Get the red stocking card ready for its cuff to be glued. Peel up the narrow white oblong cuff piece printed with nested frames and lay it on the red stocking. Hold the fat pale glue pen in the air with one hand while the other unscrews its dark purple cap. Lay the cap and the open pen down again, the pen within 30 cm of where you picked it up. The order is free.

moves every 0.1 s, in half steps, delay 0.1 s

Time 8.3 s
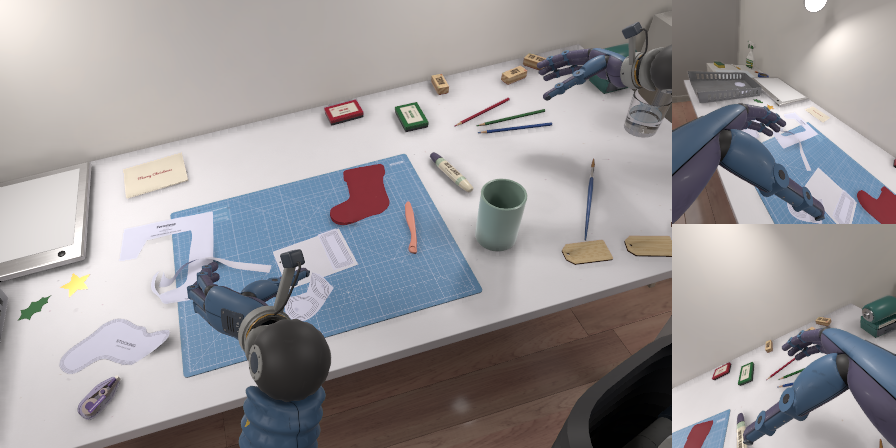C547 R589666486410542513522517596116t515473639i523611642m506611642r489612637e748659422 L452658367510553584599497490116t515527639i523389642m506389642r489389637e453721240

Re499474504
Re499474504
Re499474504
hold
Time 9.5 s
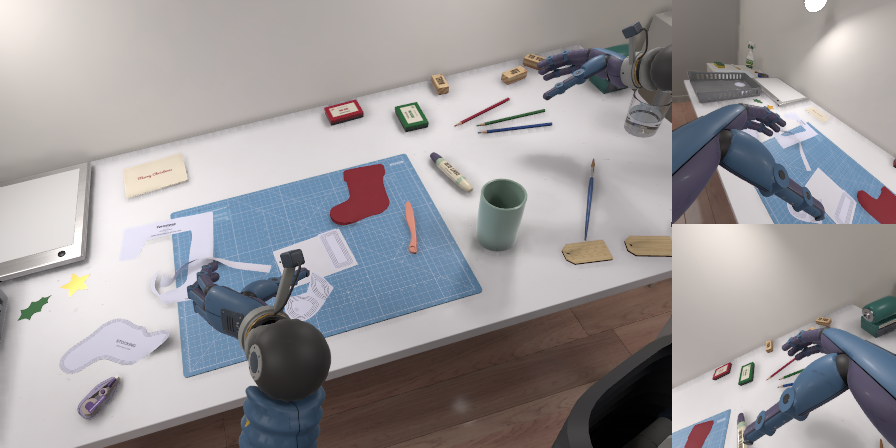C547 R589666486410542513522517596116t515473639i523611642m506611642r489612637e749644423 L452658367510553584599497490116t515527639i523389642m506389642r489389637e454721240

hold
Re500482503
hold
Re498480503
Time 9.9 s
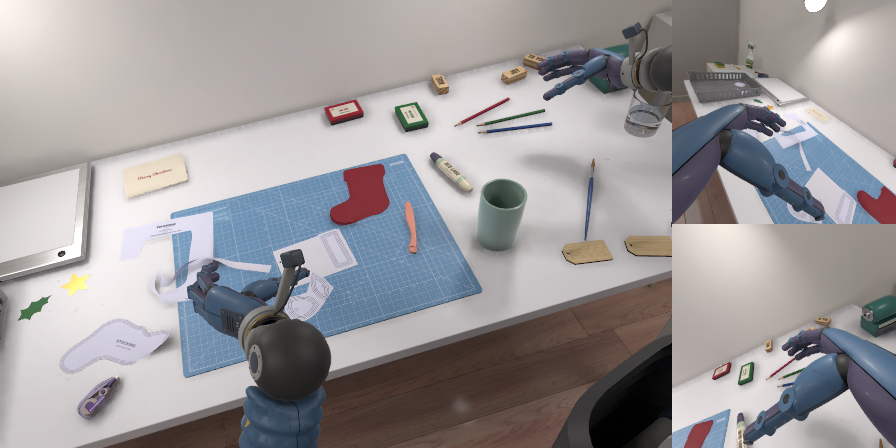C547 R589666486410542513522517596116t515473639i523611642m506611642r489612637e749641423 L452658368510553584599497490116t515527639i523389642m506389642r489389637e453721240

Re498480503
Re500478503
hold
Re494484505
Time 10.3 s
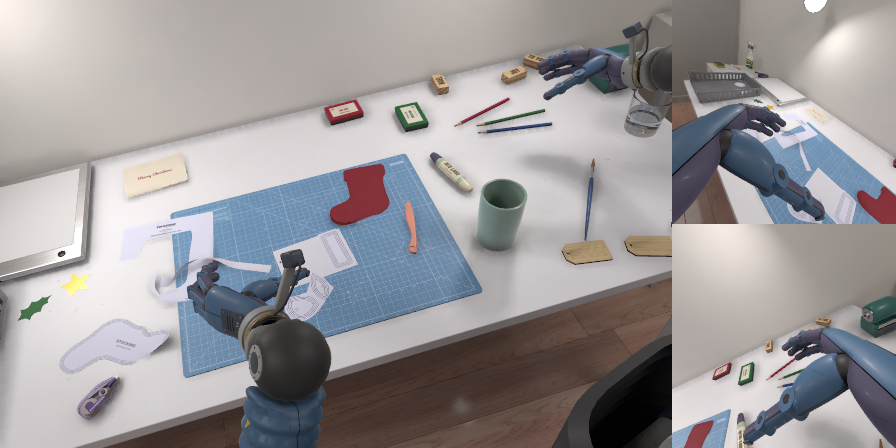C547 R589666486410542513522516596116t515473639i523611642m506611642r489612637e749637423 L452658367510553584599497490116t515527639i523389642m506389642r489389637e453721240

hold
hold
hold
hold
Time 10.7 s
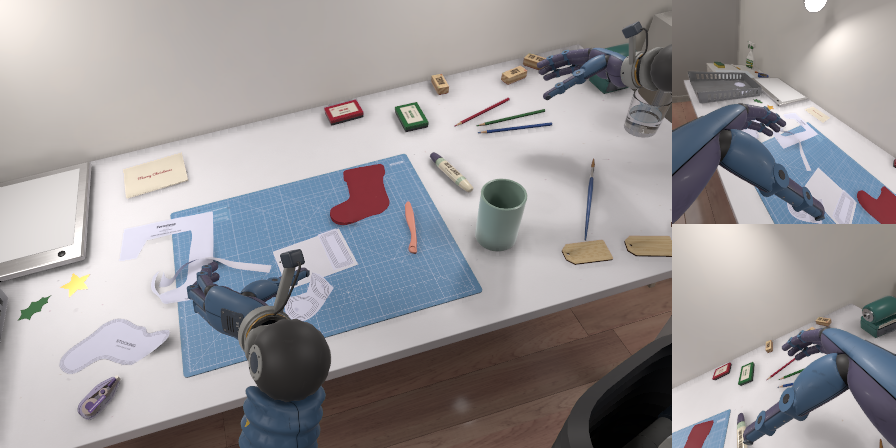C547 R589666486410542513522517596116t515473639i523611642m506611642r489612637e749635423 L452658367510553584599497490116t515527639i523389642m506389642r489389637e454721240

R473504483503496492500t500501500i500499500m500499500r500499500 L500508510500506507500t500499500i500501500m500501500r500501500
R441512466503490485500t500504502i500496500m500496500r500496500 L502518526501512513500t500497501i500504500m500504500r500504500
R416520453503488478500t500507502i500493500m500492500r500492500e425476565 L501528537500516517500t500494502i500508500m500508500r500508500
R408522447506486475500t500509502i500490500m500490500r500490500 L501530540501518520500t500491502i500510500m500510500r500510500
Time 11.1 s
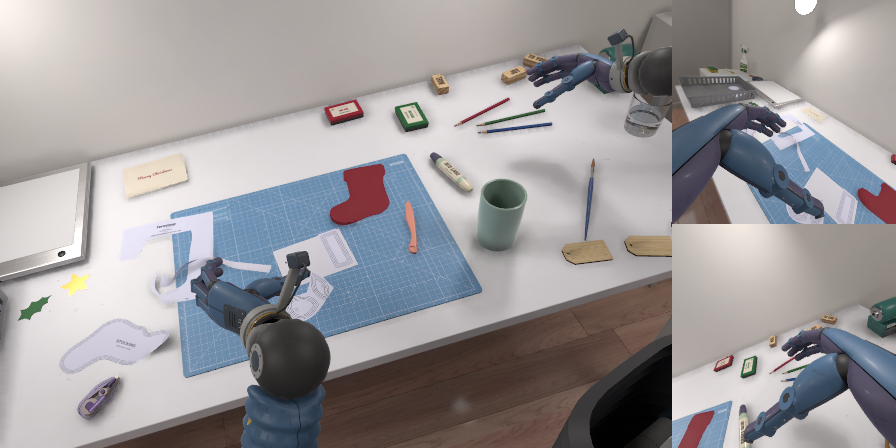C547 R579670480414550509518513597115t515477640i523607642m506607642r490607637e740633431 L452661372512554583598505483116t515524640i523393642m506393642r489393637e455722239

R403520444507484473500t500510501i500489500m500489500r500489500 L503532541499518522500t500489501i500511500m500511500r500511500
R403520444505484472500t500508503i500489500m500489500r500490500 L502530543499520522500t500491503i500510500m500511500r500510500
R404522445505484472500t500510501i500490500m500489500r500489500e382466566 L503532544499520522500t500490501i500510500m500511500r500511500e504498491
R404524445505484472500t500511500i500490500m500489500r500489500e377464560 L505532542501520523500t500489500i500511500m500511500r500511500
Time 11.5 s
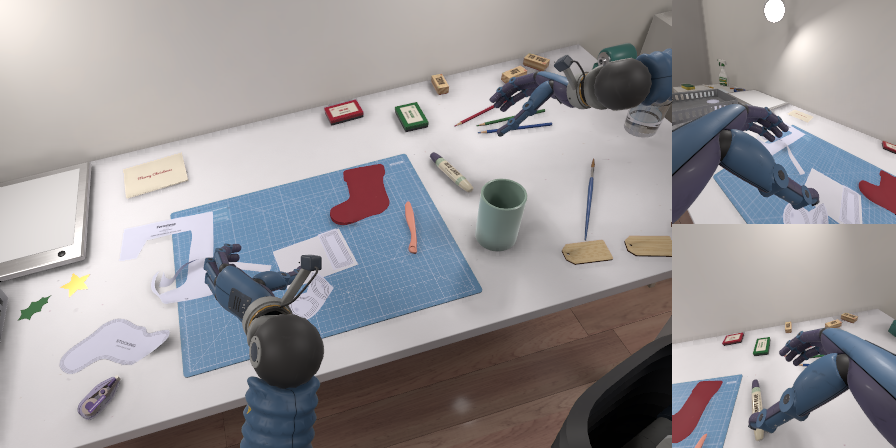C547 R559676469425566502509506599090t515488643i523593642m506593642r490594637e719627445 L453669382515558580593520469090t515512643i523407642m506407642r490406637e455723237

R401522445505484472500t500512500i500489500m500489500r500489500e370464556 L505530542500520524500t500488500i500511500m500511500r500511500
R403526444505484472500t500503499i500489500m500489500r500489500e363466548 L503530541500520524500t500496499i500511500m500511500r500511500
R401524445506484470500t500503500i500489500m500489500r500489500e356464541 L503528544499520522500t500497500i500505500m500505500r500505500
R403522444506484470500t500504498i500489500m500489500r500489500e352464533 L505528542499520522500t500497498i500505500m500505500r500505500
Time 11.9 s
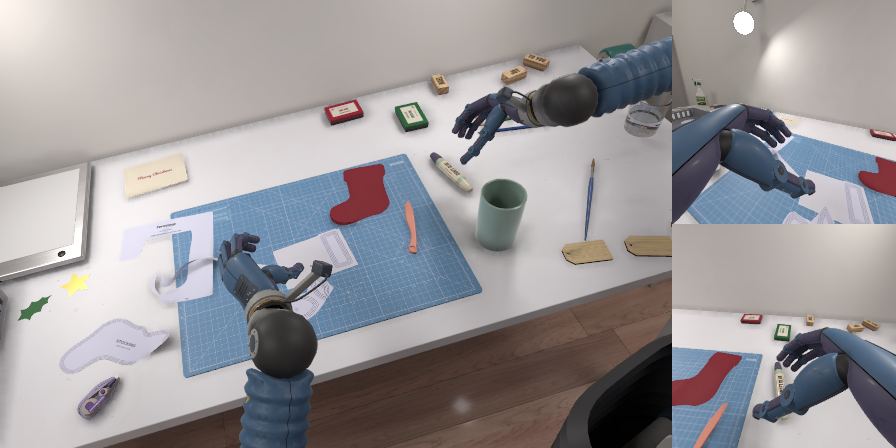C547 R539683457440580497498502600070t515494644i523579642m506579642r490580637e691619455 L454676391516561578583535455070t515505644i523420642m506420642r490419637e454720237

R403524444505482472500t500507499i500495500m500495500r500495500e352464523 L504530542499520522500t500493499i500504500m500503500r500503500
R403524444505482472500t500506501i500495500m500496500r500496500 L504530542501520523500m500503500
R404524445505484472500t500507501m500498500r500498500 L506528543501520523500t500495501r500502500
R403524444507484473500t500509501 L506528543499520522500t500495501
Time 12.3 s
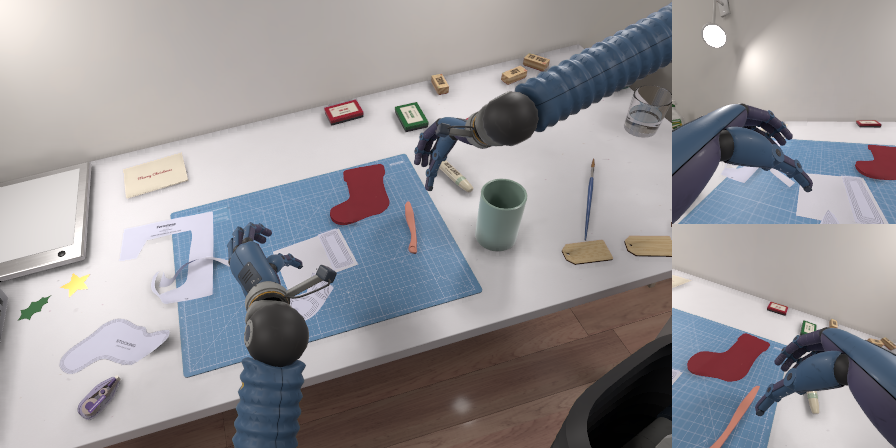C547 R519689446459591494486500599054t515503643i523572642m506572642r490573637e660612458 L454684400517564575568547444060t515498643i523423642m506423642r490422637e451718238

R403524444507484473500t500503501i500498500e347480488 L505530545499520522500t500499500i500501500m500501500
R403526444507484473500t500514502i499491498m500495499e347480478 L505530545499520522500t500493501i500505499m500503499
R403524444505484472500t500501500i500501500m501500500e350486470 L508530545498520523500t500499500i501500500m500501500
R404526445505484472500t500502499i500502500m500501500e354496464 L508528545498520523500t500499500i500499500m500499500
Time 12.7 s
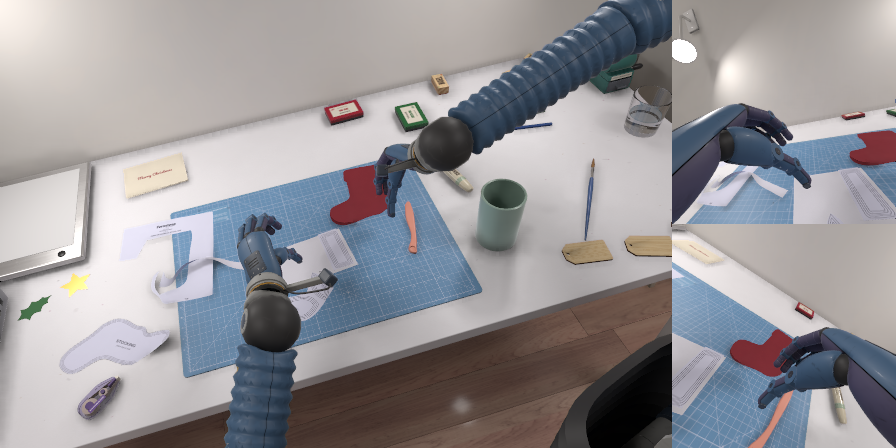C547 R499696434480598494474500597038t515514645i522566641m506568642r490572637e628608454 L455692410517568571551556435052t515492644i523426642m506425642r490423637e447713242

R406522446506486475500 L506522543501518523500
R412528448506486477500 L507528539501518520500m500499500
R425520457505488482500 L504520532500514514500
R444512468504492488500 L504512525499510512500
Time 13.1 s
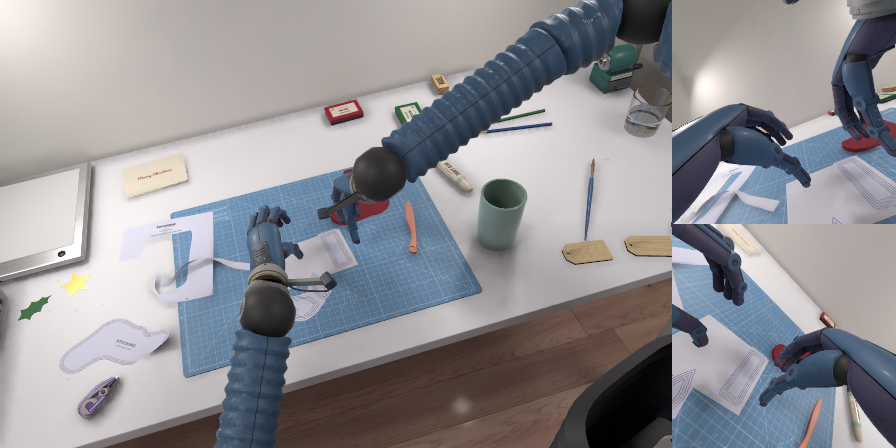C547 R481702424498600497464502593043t515513644i523570642m506571642r490572637e602608445 L455698418516570569534562429055t515494644i523424642m506423642r490423637e442708248

R472506480500496493500 L505506513500506507500
hold
L503496500
hold
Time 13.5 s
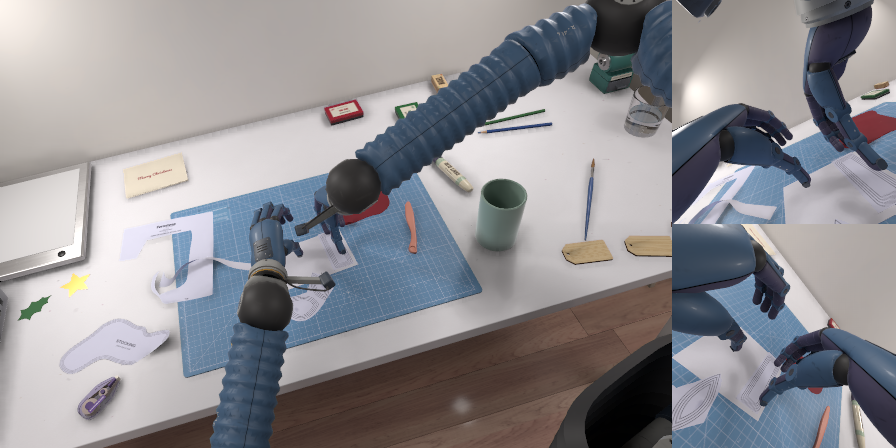C547 R477703421501600497463503593043t515513644i523570642m506571642r490572637e597609442 L456699420516571569530563428055t515494644i523424642m506423642r490423637e441707249

hold
hold
hold
R504494501 L506492499
hold
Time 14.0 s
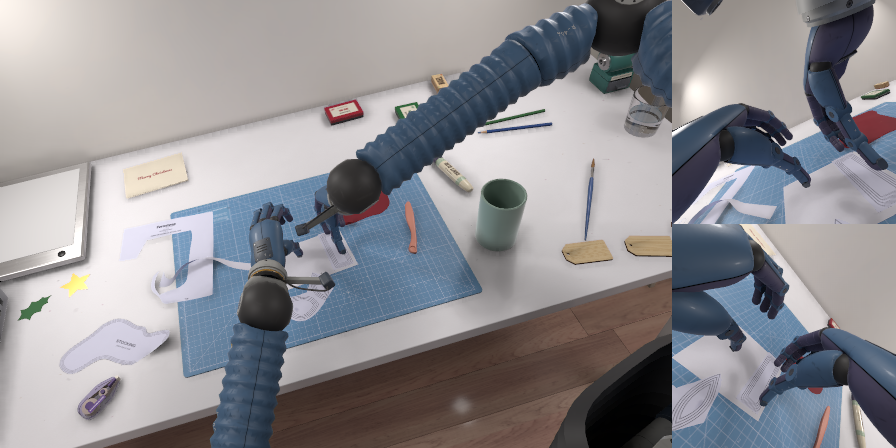C547 R477703421501600497463503593043t515513644i523570642m506571642r490572637e597609442 L456699420516571569530563428055t515494644i523424642m506423642r490423637e442707249

hold
R503496500
L503496500
hold
Rt498487498i502491501m500490501r499490501
Rm500483493r499483494
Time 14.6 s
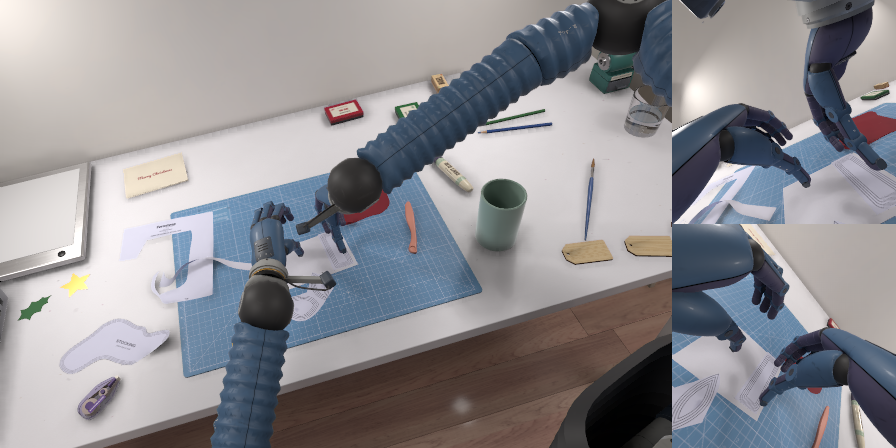C547 R477703422501600497463503593043t515512644i523570642m506571642r490572637e597609442 L456698420516571569530563428055t515494644i523424642m506423642r490423637e442707249

Ri501491501m499483493r499483494
Ri499490500m499484492r500484493
Ri498490499m499485491r501485492
Rm500486490r501486491
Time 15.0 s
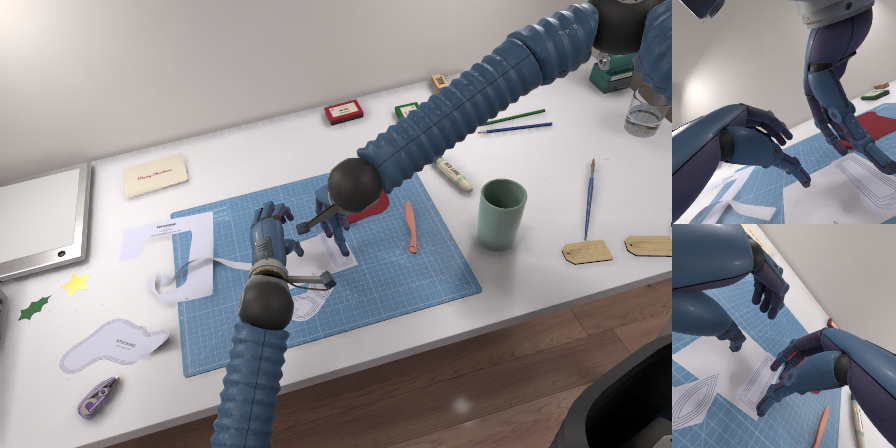C547 R478703422501600497463503593035t514501643i524555643m505547633r489547630e597609442 L456698420516571569530563428055t515494644i523424642m506423642r490423637e442707249

Rm500487489r502487490
Rm500488489r502488489
Rm500489488r501488489
Rm500490488r500489488
